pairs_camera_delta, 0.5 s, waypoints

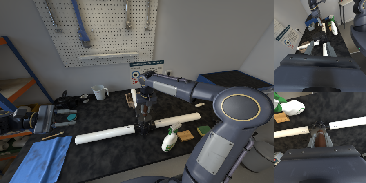R 50 119 589, 0 80 60, -99 9 -11, 27. L -301 121 452, 89 3 46, 17 90 -39, 42. Base. Camera 744, 0 -80 -60

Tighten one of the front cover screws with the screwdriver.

R: position x=+0 y=+0 z=+1 rotation rx=-0.1 ry=-53.3 rz=-40.4 grip=-27 | L: position x=+0 y=+0 z=+0 rotation rx=+0.0 ry=-0.1 rz=+0.0
